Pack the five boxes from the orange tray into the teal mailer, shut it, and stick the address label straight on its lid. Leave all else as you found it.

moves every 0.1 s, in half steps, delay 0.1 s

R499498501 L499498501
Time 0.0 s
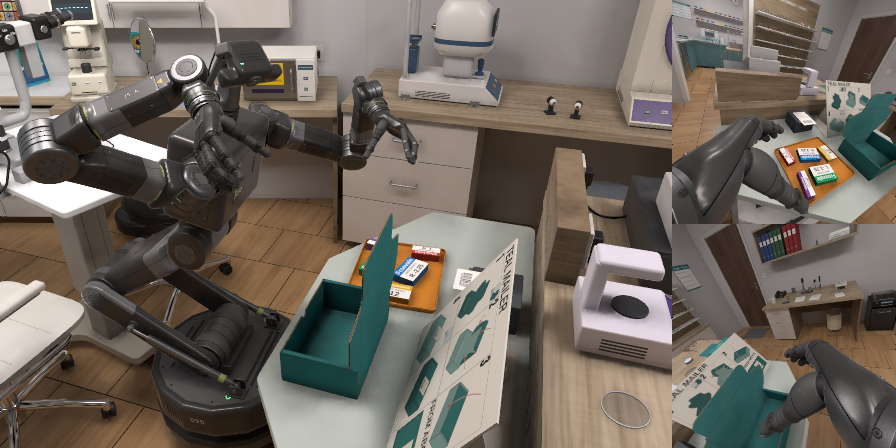C532 R460603469574561473468497405096t515488623i521606624m504606625r487607622l472604602e362605489 L532646573477565427410515542096t515512623i521394624m504394625r487393622l472396602e513684663

Lm500502500
Li498500500m500519499r500511501l500502501
Li496500500m500544485r500542494l502524507
Li495500500m502554462r502563467l506554496
Lm502539457r503549448l507560468
Li498500500m502516470l505537455
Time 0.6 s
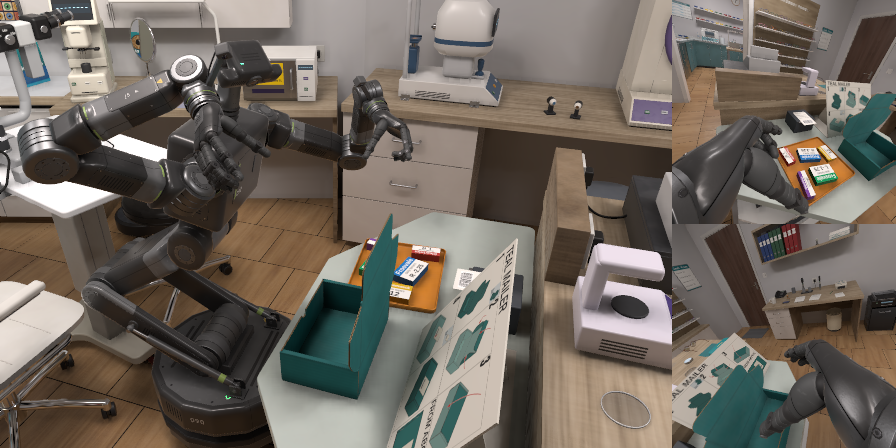C532 R460603469574561473468497405096t515488623i521606624m504606625r487607622l472604602e362605488 L532646572477565427410515542073t515512623i516396624m506453590r489458589l477452596e513684663

Ll501510466
Lm500501494
Lm500500496r500500498l500498495
Rm500498500 Lr500499496l501499497
Ri498500500m500481499r500489501l500498501
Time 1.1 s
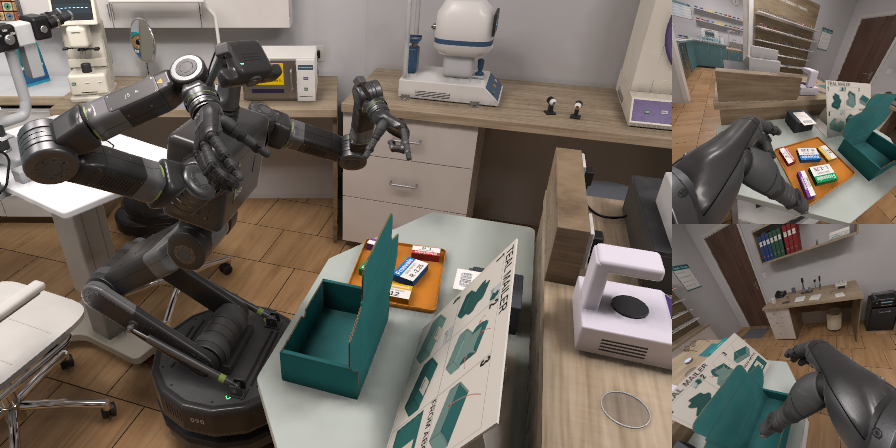C532 R460603469574561473468497405096t515488623i521606624m504606625r487607622l472604602e362605488 L532646572477565427410515542072t515512623i515394624m506456575r490460569l479461561e513684663

Ri496500500m500456485r500458494l502476507 Lr500500498l500500499
Ri495500500m502446462r502437467l506446496 Lr500500499
Rm502461457r503451448l507440468
Ri498500500m502484470r502479458l505463455
Rl501490466
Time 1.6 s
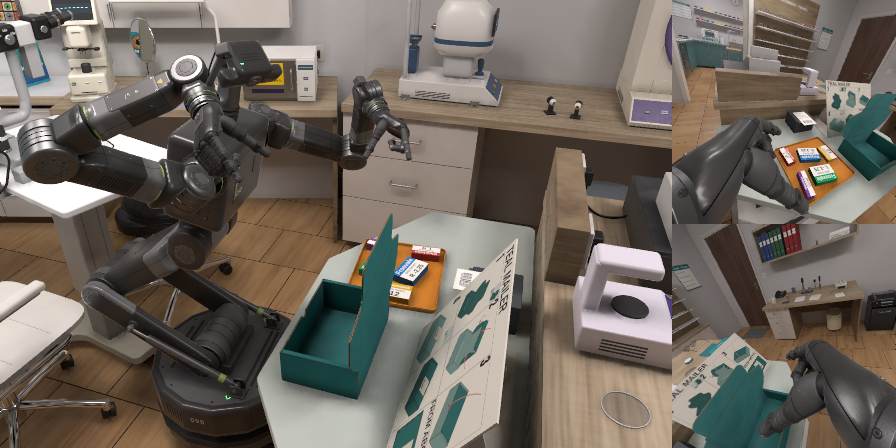C532 R460603469574561473468497405072t515488623i516604624m506544581r490540574l479538576e362605489 L532646572477565427410515542072t515512623i515394624m506456575r490460566l479461560e513684663

Rm500499494
Rm500500496r500500498l500502495
R497492503m500500497r500500498l500501497 L497492503
R493478504499500499500r500500498l501500498e494480500 L496476504499500499500e494476505
R491458505r500500498e490458498 L494456503e484454509
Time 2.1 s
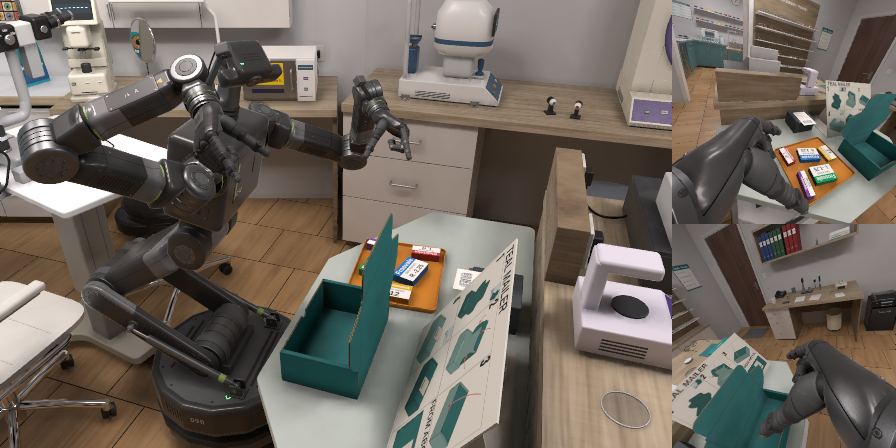C532 R460602469574561473468497405072t515488623i515606624m506544574r490539568l478539560e362604489 L532645573477565427410515542072t515512623i515394624m506456575r490460566l479461560e513682663

R491444505e489440500 L494442503e480438511
R493438504e494434503 L496438504e483436505
R499446501500500500500r500501499e496438501 L500446503e483442505
R501450501e494440500 L501452501e483446505
R504458502e496444498 L501460501e480452505
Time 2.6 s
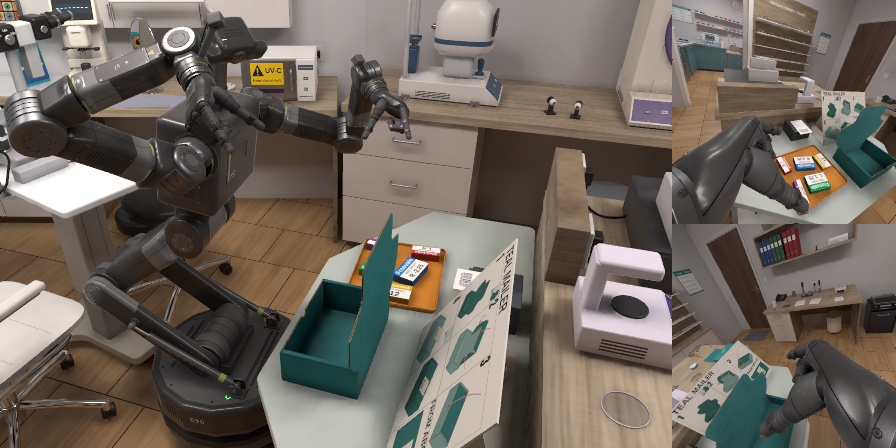C532 R459589470575561473468497405072t515488623i515606624m506544574r490540567l479539560e360591489 L531631573477564427411516542072t515512623i515394624m506456575r490460566l479461560e509669665

R503454500e496444498 L501456501e483450502
R503456500e497444497 L501458501e483452502
R504458502e500444497 L503460500e483452502
R504466502e500448494 L503468500e481458504
R506478500501500501500e503460492 L503480500e483470505
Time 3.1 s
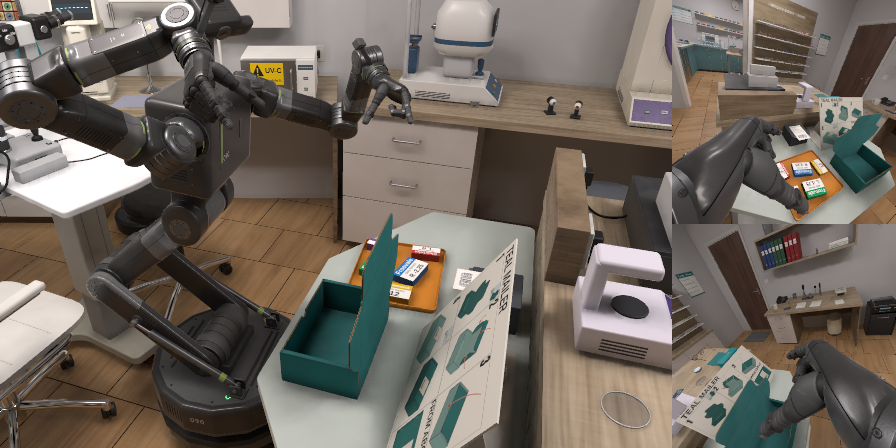C532 R459578469575561473468497405072t515488623i515606624m506544574r490540567l479539560e360575488 L531621573477564427411516542072t515512623i515394624m506456575r490460566l479461560e504655666

R506492500 L504496502
L504502502501500501500
hold
hold
hold
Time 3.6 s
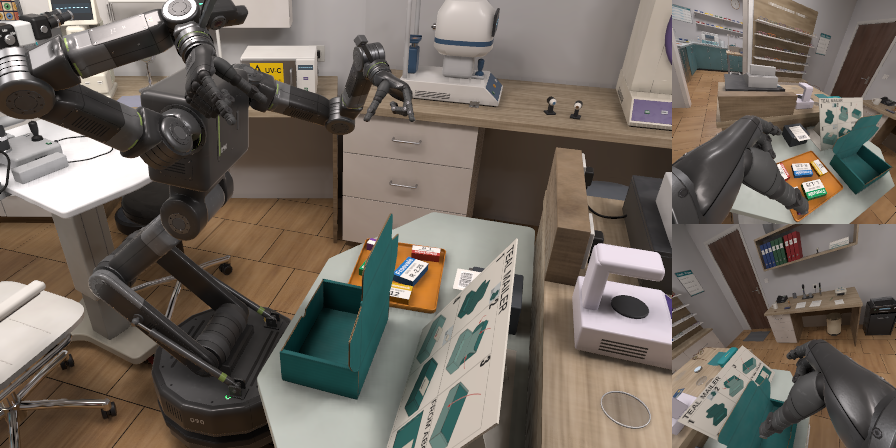C532 R460578469574561473468497405072t515488623i515606624m506544574r490540567l479539560e360572488 L532620573477565427410515542072t515512623i515394624m506456575r490460566l479461560e503654666

hold
B499496499
B498487498
B497477497
B496467496
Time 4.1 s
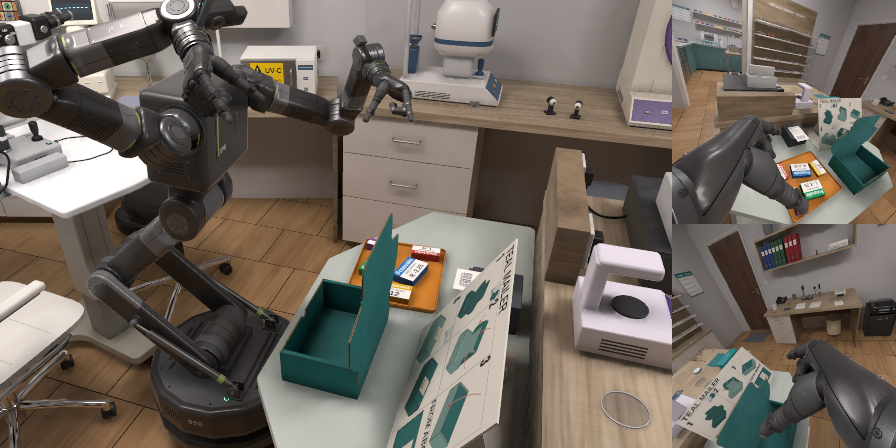C532 R458577466574561473468497405072t515488623i515606624m506544574r490540567l479539560e358572483 L530620569476564427411515542072t515512623i515394624m506456575r490460566l479461560e501654661

B495458494
B494451493
B492446492
B492441491
B492439491
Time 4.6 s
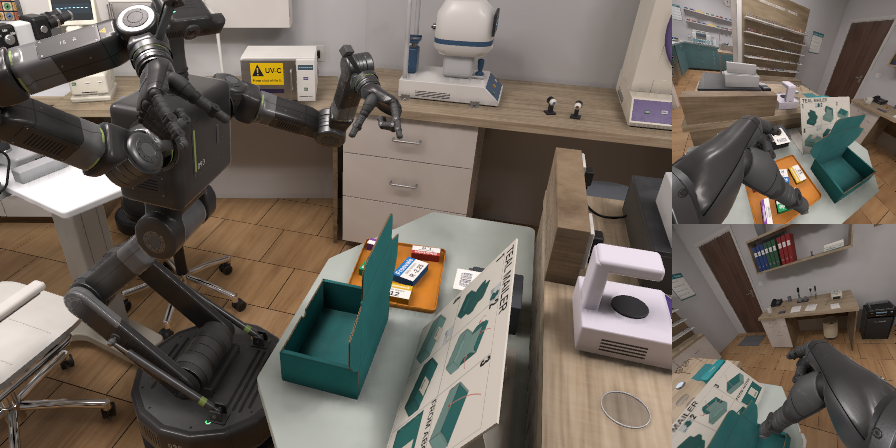C532 R444577438573561471465497406072t515488623i515606624m506544574r490540567l479539560e344572460 L519620539475565428412515545072t515512623i515394624m506456575r490460566l479461560e493654634

B491436491
B491437491
B492439491
B493443491
B493448492
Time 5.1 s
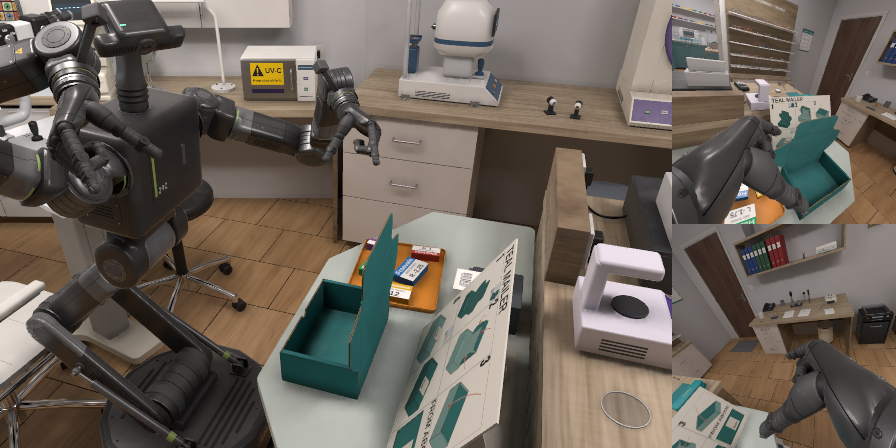C532 R425578406572561469462498408072t515488623i515606624m506544574r490540567l479539560e327572431 L503620504472565429413515548072t515512623i515394624m506456575r490460566l479461560e481653600

B494455494
B495463495
B496472496
B497481497
B499491499
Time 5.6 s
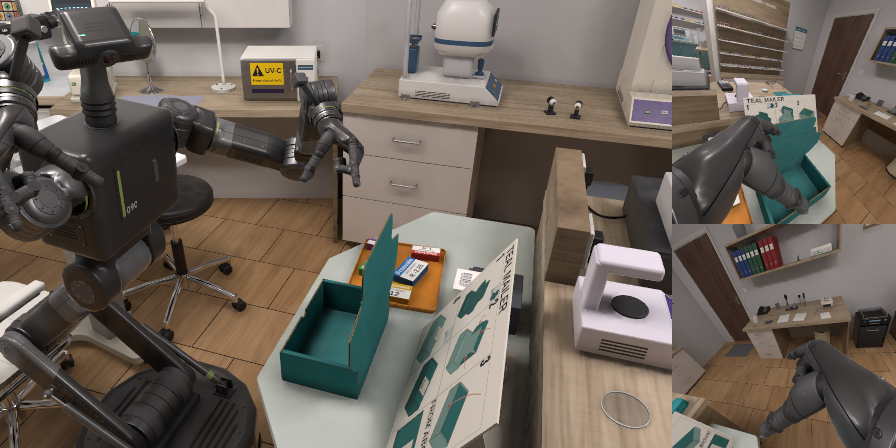C532 R414577389572561467460498408072t515488623i515606624m506544574r490540567l479539560e317572416 L494620486471565430414515549072t515512623i515394624m506456575r490460566l479461560e474654582

hold
hold
hold
hold
hold
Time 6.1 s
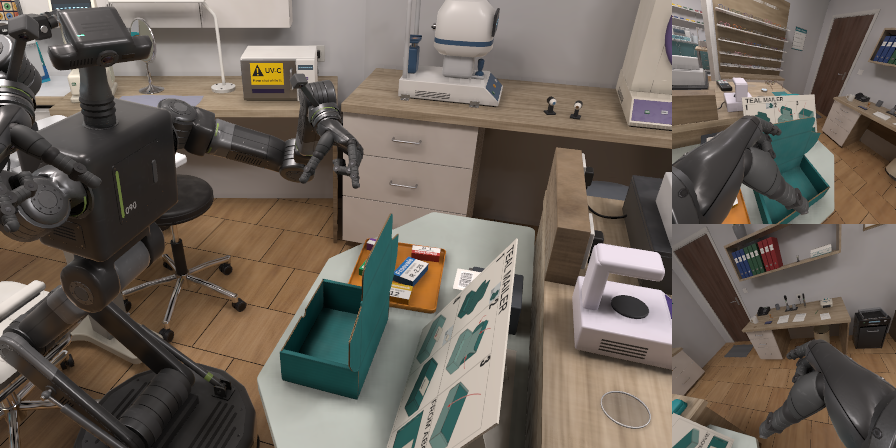C532 R415577389572561467460497408072t515488623i515606624m506544574r490540567l479539560e317572415 L495620486471565429414515549072t515512623i515394624m506456575r490460566l479461560e474653582

hold
hold
hold
E505501
E526505
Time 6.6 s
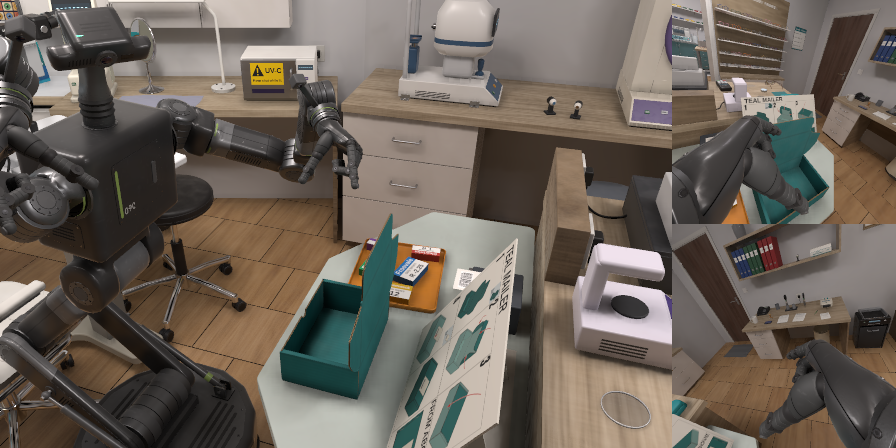C532 R414577389572561467460497408072t515488623i515606624m506544574r490540567l479539560e317572415 L495620486471565430414515549072t515512623i515394624m506456575r490460566l479461560e474653581

E558511
E590518
E609522
E610522
E591518
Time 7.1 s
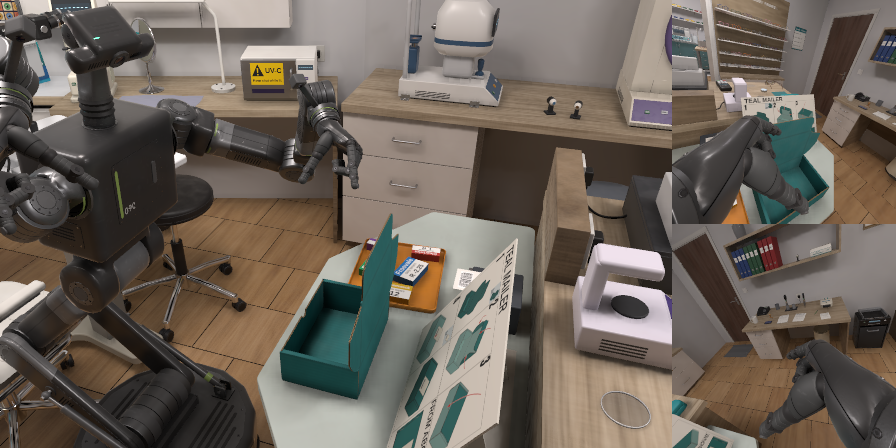C532 R414577389572561467460497408072t515488623i515606624m506544574r490540567l479539560e317572415 L495620486471565430414515549072t515512623i515394624m506456575r490460566l479461560e474653582

E558511
hold
hold
hold
hold
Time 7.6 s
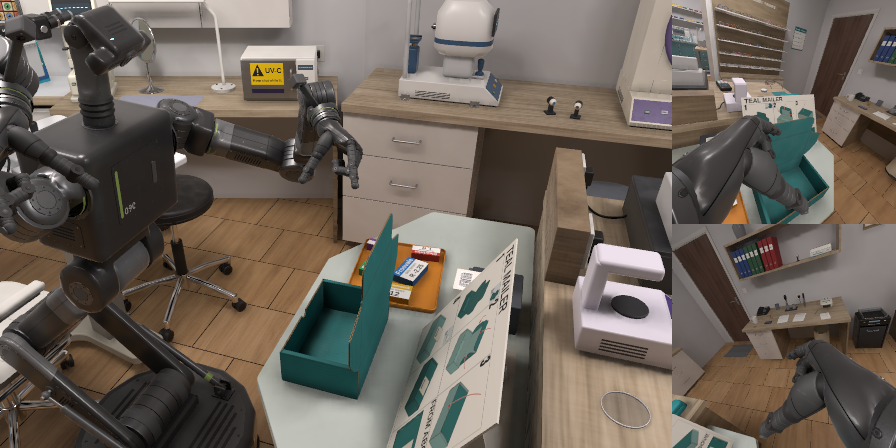C532 R414577389572561467460497408072t515488623i515606624m506544574r490540567l479539560e317572415 L495620486471565430414515549072t515512623i515394624m506456575r490460566l479461560e474653582

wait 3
R502502500502498502500
R507510496505492503500
R516522491510484508500
R526534487514474511500e508528468
R535546483519466513500e511536461
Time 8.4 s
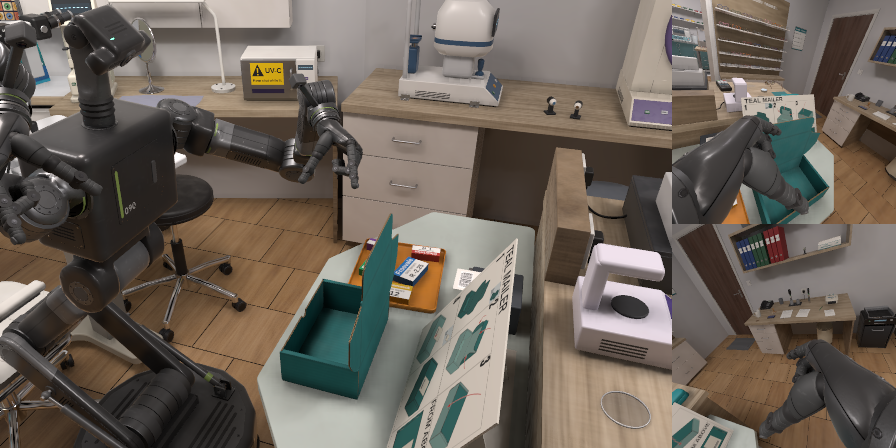C532 R416581388572565475467500406072t515488623i515606624m506544574r490540567l479539560e317574413 L494620486471565430414515549072t515512623i515394624m506456575r490460566l479461560e474653582

R546556483521456512500e513548453
R552562484521448512500e519560443
R558568486520440508500e525570440
R565574489519436504500e530580437
R570576492518434497500e537586440
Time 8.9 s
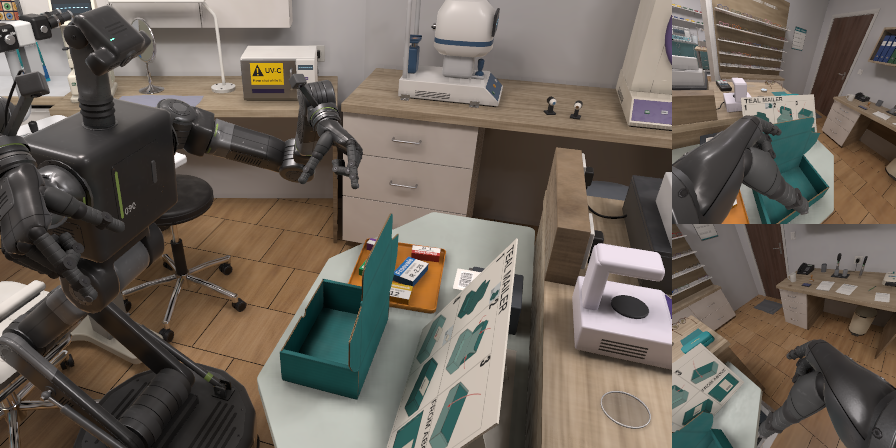C532 R430598385565572523514518403072t515488623i515606624m506544574r490540567l479539560e323590398 L495620486471565430414515549072t515512623i515394624m506456575r490460566l479461560e474654581

R573578496514434489500e544594442
R573578500509436484500e545594450
R574576504506440478500e551594457
R575576506503448475500
R571572508502456471500
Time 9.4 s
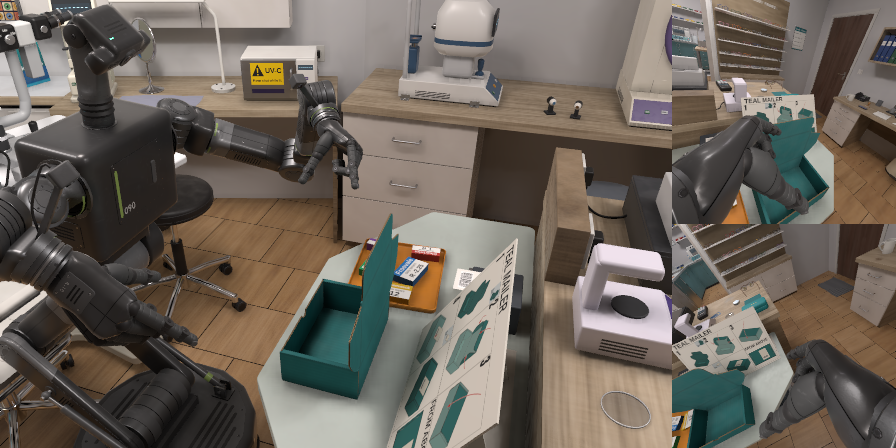C532 R448618385552561560563520425072t515488623i515606624m506544574r490540567l479539560e334614386 L495620486471565430414515549072t515512623i515394624m506456575r490460566l479461560e473653582

R567568511500464471500
R562560512499472474500
R551554512498480478500
R541544512496486480500
R531534510497490486500e522530498
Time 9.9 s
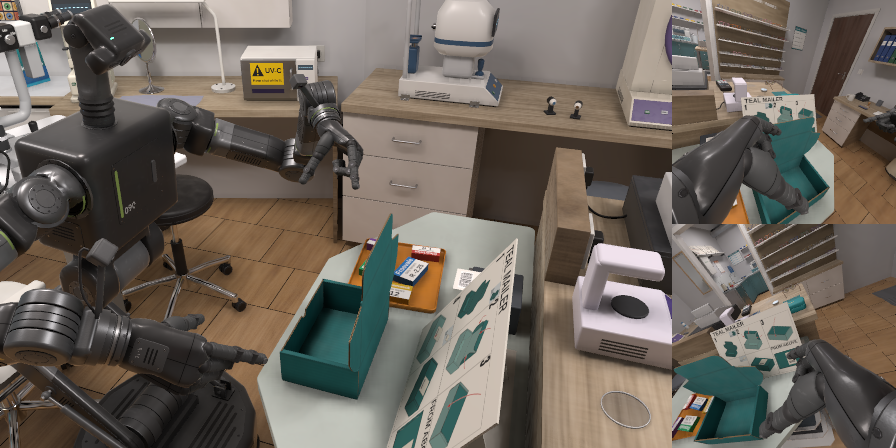C532 R462632388548551571582504443072t515488623i515606624m506544574r490540567l479539560e345630383 L495620486471565430414515549072t515512623i515394624m506456575r490460566l479461560e473653582

R520520508498494490500e514518499
hold
hold
hold
hold
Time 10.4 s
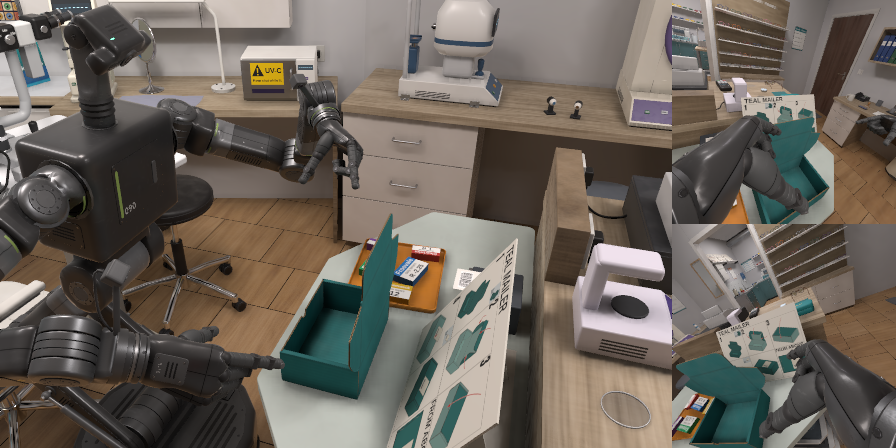C532 R465635389548550572583500445072t515488623i515606624m506544574r490540567l479539560e347632383 L495620486471565430414515549072t515512623i515394624m506456575r490460566l479461560e474653582

hold
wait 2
R497496505
R497494505
hold
hold
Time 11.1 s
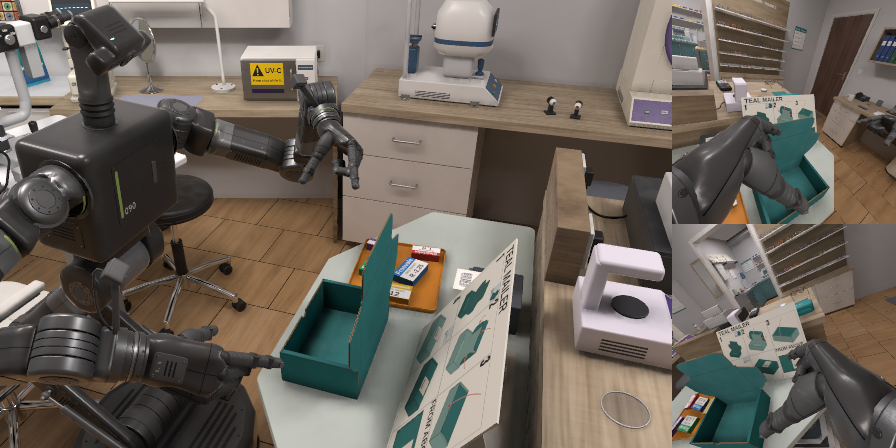C532 R465635389548550572583500445072t515488623i515606624m506544574r490540567l479539560e347632383 L495620486471565430414515549072t515512623i515394624m506456575r490460566l479461560e474653582

hold
L511510514510496498500t500497501i500503501
L526524529520490498500t500495501i500504501
L548546548534484495500i500504501
L563566559544480493500t500495501i500505501
L572584557546480495500t500495501i500507501m500500499
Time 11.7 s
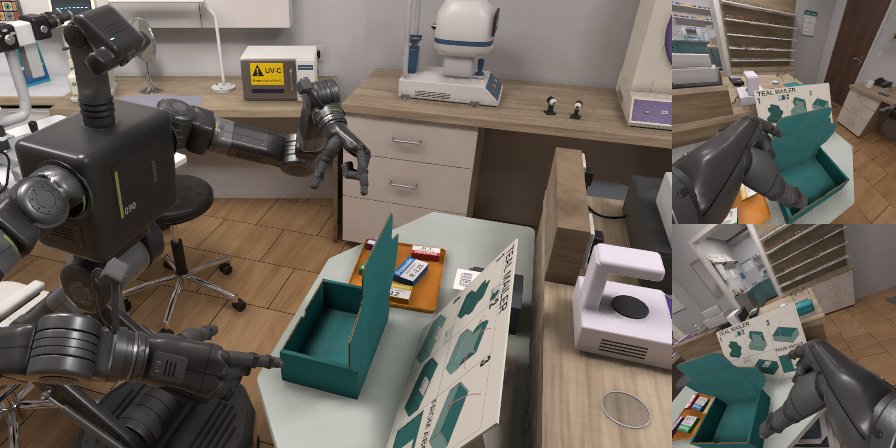C532 R465635389548550572583500445072t515488623i515606624m506544574r490540567l479539560e347632383 L504630494479579442410508543064t515507624i515400625m506456575r490460566l479461560e474650586

L570594545540482494500t500486502i500515502m500500497r500500497l500500498
L567608530530486496500t500498500i500502500m500501500r500500499l501500500
L562616516522490496500t500503499i500495499m500500501r500500501
L560620506516492497500t500506499l500500501
L557622501512494498500
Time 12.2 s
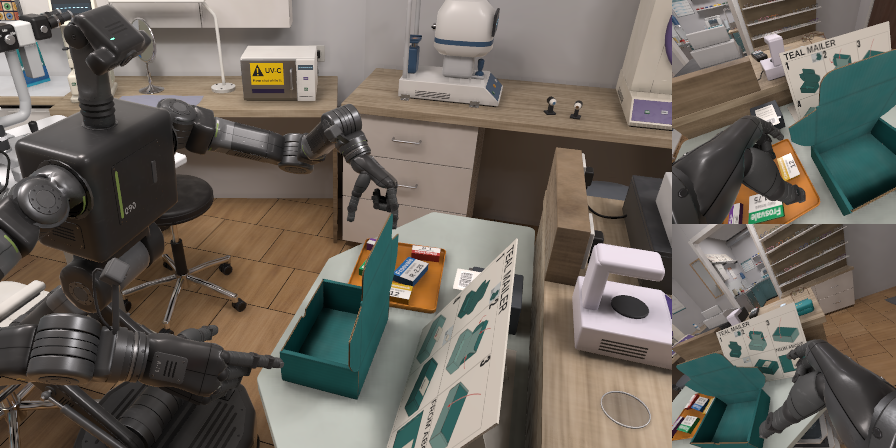C532 R465635389548550572583500445072t515488623i515606624m506544574r490540567l479539560e347632383 L519654500487591460406502535057t515502625i515404626m506457574r490460566l479461560e473652589

L555622499510496498500
L553616500508496498500
L543592500505496497500
L528564499504496497500
L514532499502498498500
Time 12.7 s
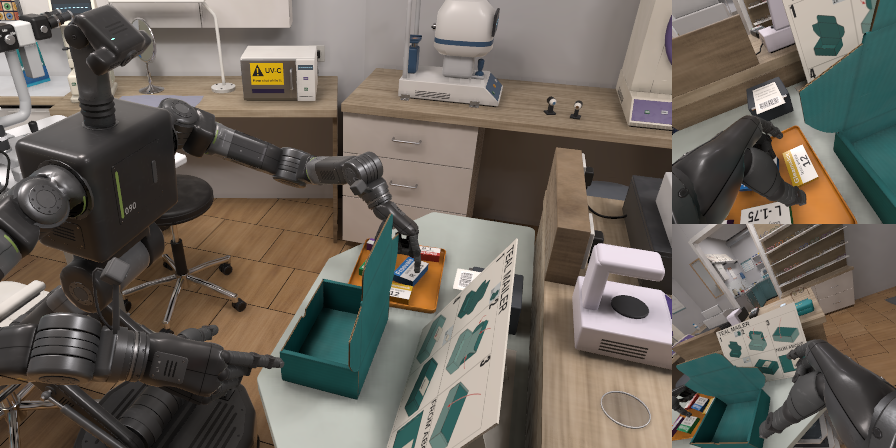C532 R465635389548550572583500445072t515488623i515606624m506544574r490540567l479539560e347632383 L532682500489594467405500532059t515504625i515402625m506456574r490460566l479461560e469661585

L504510501
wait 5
L498496502
hold
L499496504
hold
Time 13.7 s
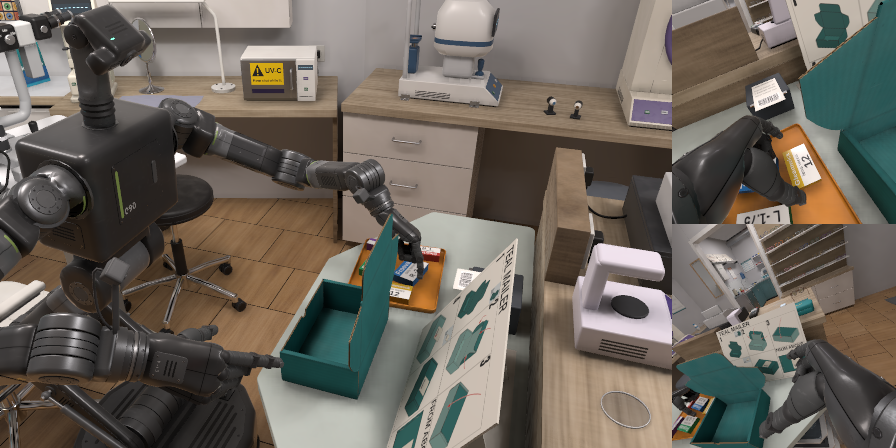C532 R465635389548550572583500445072t515488623i515606624m506544574r490540567l479539560e347632383 L533684500489594467405500531059t515504625i515402625m506456574r490460566l479461560e469662584

L498496502
hold
L498502498
L497508495
L494520489
L493532485
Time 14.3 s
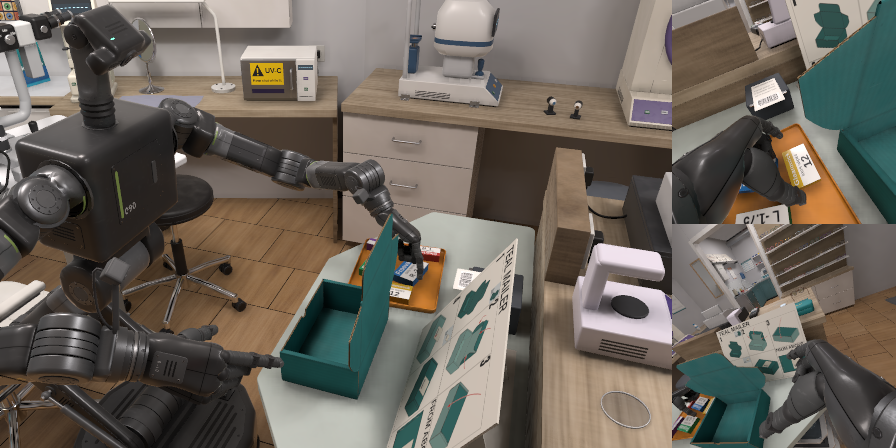C532 R465635389548550572583500445072t515488623i515606624m506544574r490540567l479539560e347632383 L533684500489594467405500531059t515504625i515402625m506456574r490460566l479461560e469662584

L493540487e496512493
L496540493
L498530498500500500500
R499496504 L498522500
L498512502
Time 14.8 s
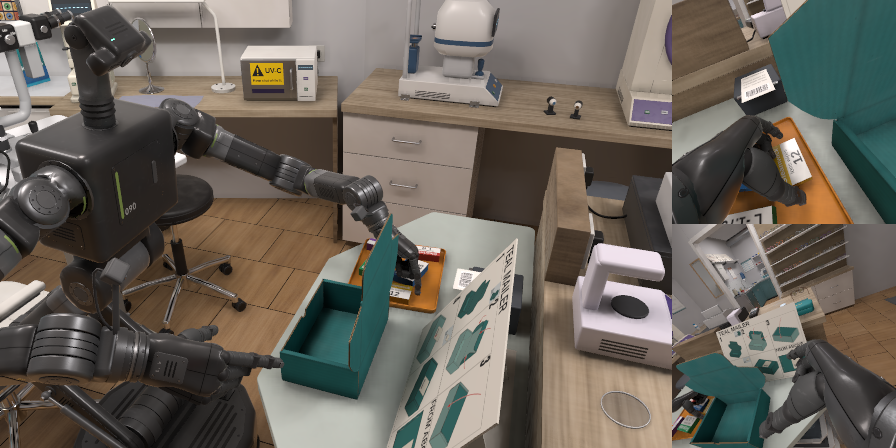C532 R465635389548550572583500445072t515488623i515606624m506544574r490540567l479539560e347632383 L532694497489594468405500531059t515504625i515402625m506456574r490460566l479461560e467665582

L498506502
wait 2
Lt500498500i500503500
Lt500496500i500505500
Li500505500
Lt500497500i500505500
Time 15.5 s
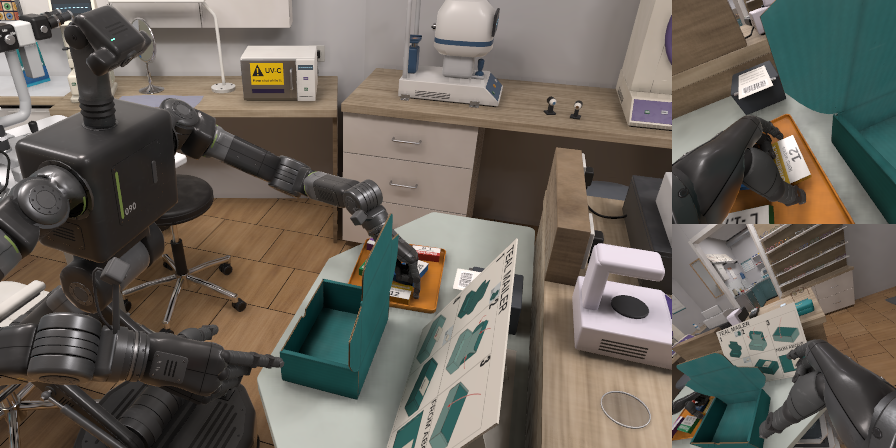C532 R465635389548550572583500445072t515488623i515606624m506544574r490540567l479539560e347632383 L532695497489594468405500531054t515501625i515407625m506456574r490460566l479461560e467666582

Lt500497500i500505500
Lt500497500i500505500
Lt500497500i500505500
Lt500497500i500505500
Lt500497500i500501500
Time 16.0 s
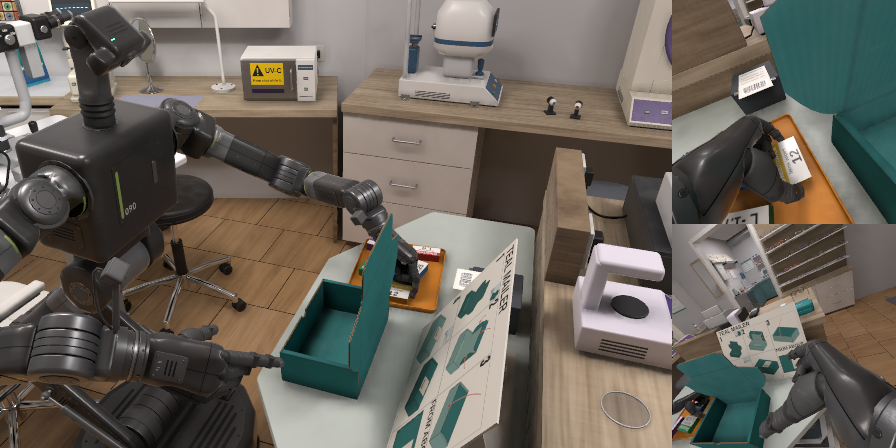C532 R465635389548550572583500445072t515488623i515606624m506544574r490540567l479539560e347632383 L532695497489594468405500531046t515496625i515414625m506456574r490460566l479461560e467666582

Lt500497500i500505500r500500499
Lt500491500i500510500m500500497r500500497l500500497
Lt500486500i501515499l501500497
L498496502m500500497r500500497
L498486502t501484500i501515499m500500497r500500497l501499497
L495470503m500500497r500500497
L471446508m500500497r500500497l500500498
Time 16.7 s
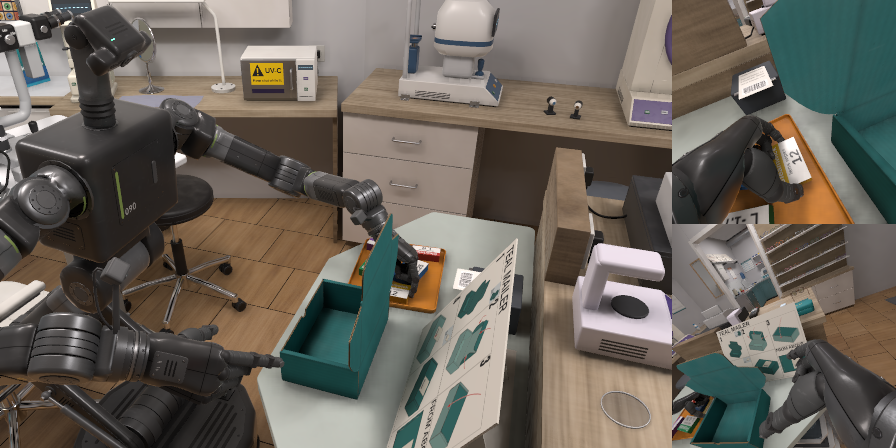C532 R465635389548550572583500445072t515488623i515606624m506544574r490540567l479539560e347632383 L532694497489594468405500531044t515496625i515416625m506456570r490460562l479460555e467665583

L441428512m500500497r500500497l500500498
L413422511
L398428498m500500497r500499498l500499498
L397440465
L409454430500502502500m500500497r499499498l500499498
